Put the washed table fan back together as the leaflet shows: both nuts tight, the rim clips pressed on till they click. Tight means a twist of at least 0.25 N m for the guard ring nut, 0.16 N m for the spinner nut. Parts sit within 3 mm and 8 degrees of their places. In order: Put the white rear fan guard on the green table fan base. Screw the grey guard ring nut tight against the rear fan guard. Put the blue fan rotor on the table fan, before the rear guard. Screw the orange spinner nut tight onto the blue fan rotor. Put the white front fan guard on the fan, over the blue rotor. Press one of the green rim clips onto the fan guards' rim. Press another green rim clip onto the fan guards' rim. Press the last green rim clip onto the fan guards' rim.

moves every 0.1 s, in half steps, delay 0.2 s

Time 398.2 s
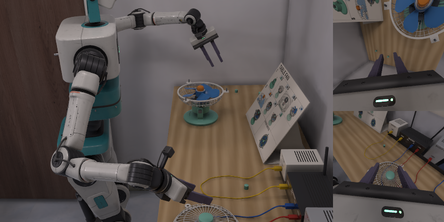C527 R519701493561564546560500420066e419672508 L558674721547588510414548481037e458624745

R497514482498500501500 L536490558463434470500
L534488557460436470503
L534488557457438469500
L536488558456440468500
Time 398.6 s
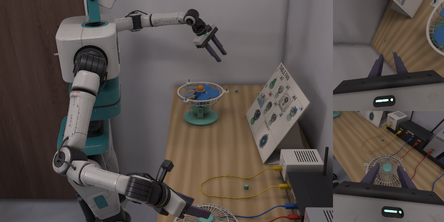C527 R518705489561565546560500420066e421671506 L565672734560579514449551431037e454627747

L534488557453442467495e485510506
L533488555451446467494
L531488552453452470500
L527490547458458474504
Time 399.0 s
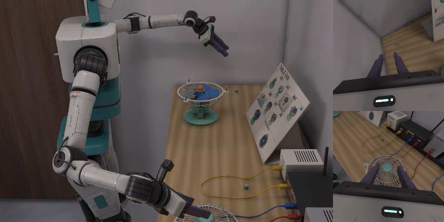C527 R518705489561565545560500420066e420671506 L573669746571568516496527404040e451630748

L521492532470470480500
L513494520480482487500
L506496511491490494500
hold
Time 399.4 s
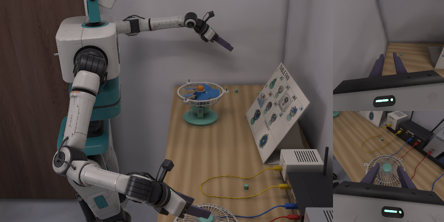C527 R518705489561565545560500420066e420671506 L577667754577561518522501402034e451632748

L500500497502500499500
hold
hold
R509520508
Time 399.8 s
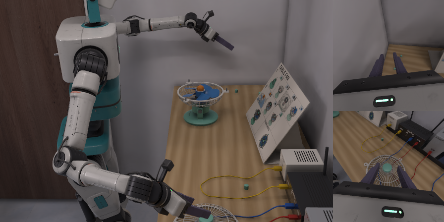C527 R518705489561565545560500420066e420671506 L577667754577560519523500403034e451633748

R517540517
R520542517
R519534516
R519530516
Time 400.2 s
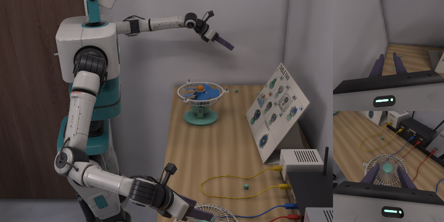C527 R521711492561565545560500420066e422673508 L577667754577560519523500403034e450633748

R520528513
R510518507
hold
L500500500
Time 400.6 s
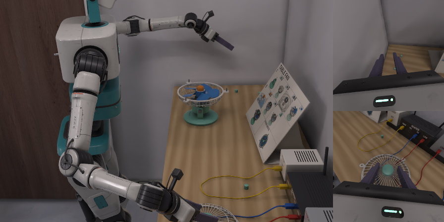C527 R525717494560565545560500420066e424675509 L577667754577560519523500403034e450633748

R500498500500500500465
hold
hold
R500500500
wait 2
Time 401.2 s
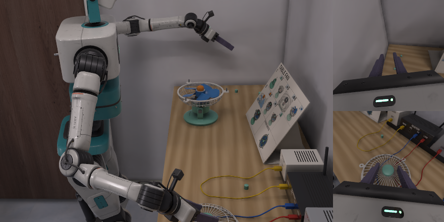C527 R525717494561565545560500420050e424675509 L577667754577560519523500403034e451633748

hold
hold
R500474500
R500450500
R500440500e499490488
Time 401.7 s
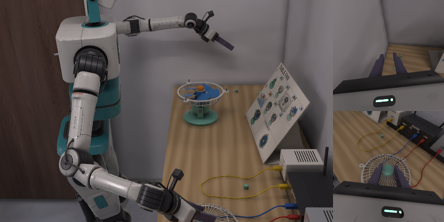C527 R525715494561565545560500420043e424674509 L577667754577560519523500403034e451633748

R500448500
R501470502
R501490502
R500498500
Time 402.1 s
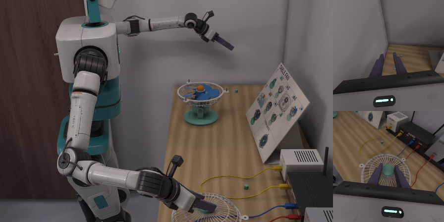C527 R525705495560566545560500420043e423672507 L577667754577560519523500403034e451633748

hold
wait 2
R503492520
R503482545
R504470569
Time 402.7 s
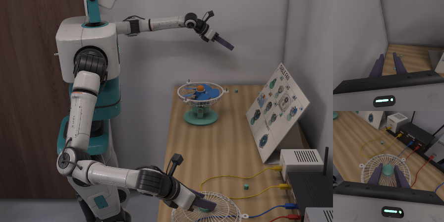C527 R525704495561565545560500420043e423673507 L577667754577560519523500403034e451633748

R504462589
R505460598e486516525
R505458601502500499500
R505458601
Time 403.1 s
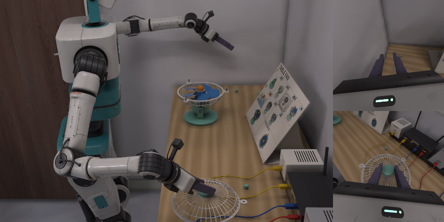C527 R526697512561566544560499420043e419675512 L577667754577560519523500403034e451633748

R508460601
R514460599
R521460596502500499500e536510501
R541464589e561508495
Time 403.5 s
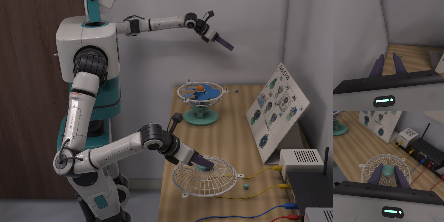C527 R527688534561566544559499419043e420677514 L577667754577560519523500403034e451633748

R561470582e583502491
R563472582e591498495
R557474587e592500507
R549474593502502499500e589502519
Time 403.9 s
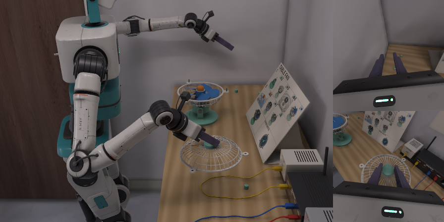C527 R537681554561566544559500419043e436678512 L577667754577560519524500403034e451633748

R541474596e587504533
R531476602e582506544
R523478605e578506552
R514478606e572506561
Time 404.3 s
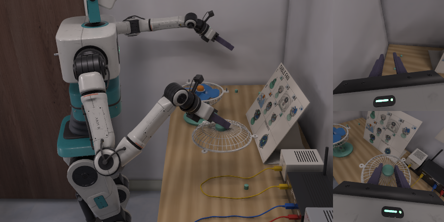C527 R547675575562566544558500419043e456679519 L577667754577560519524500403034e451633748

R504478606e564504567
R493480608500500500500e555502571
R484482606e548502574
R476484605e545494561
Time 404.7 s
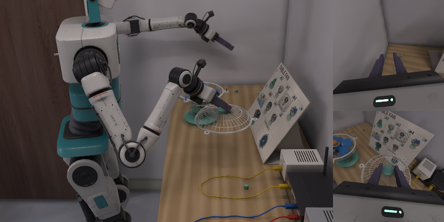C527 R549671598562566543558499419043e470679534 L577667754577560519524500403034e451633748

R467486604e550478538
R459488600e553466525
R453490597e555462527
R449494595e556458536
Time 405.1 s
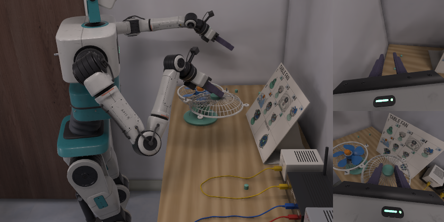C527 R543667621562566543557499418043e481675544 L577667754577560519524500403034e451633748

R453496594501500502500e558452544
R474496599e559444556
R494498606e556436563
R504500609e550430568
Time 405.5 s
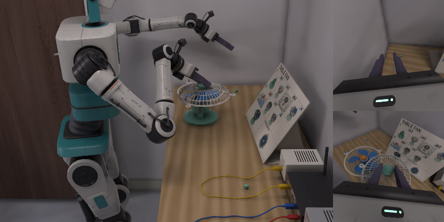C527 R532666642563565543557499418043e494665555 L577667754577560519524500403034e451633748

R505500608e542426571
R506498605e534424569
R506498595e524424567
R504498572503500500500e514438552
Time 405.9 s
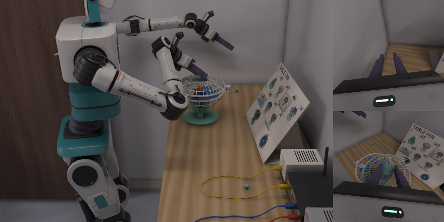C527 R533666666562566542557499418043e503648571 L577667754577560519524500403034e451633748

R501498549e508456534
R501498524e503478518
R500500507
hold
